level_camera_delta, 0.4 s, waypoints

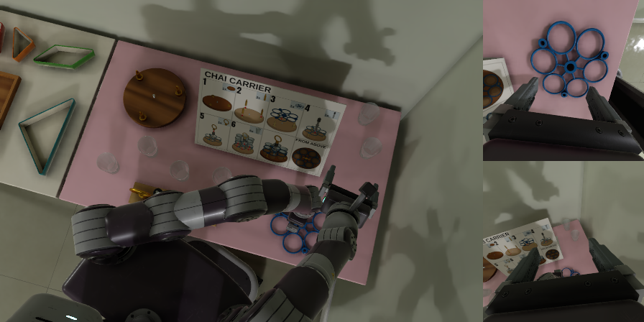R 250 1083 228, 32 64 69, 91 0 -42, 94. L 163 1426 205, 0 100 0, -43 0 -90, 93. Base. Camera 1510, 0 97 25, 100 0 0

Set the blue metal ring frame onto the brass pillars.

R501500498500500500500 L501500500500500500500 B486473500
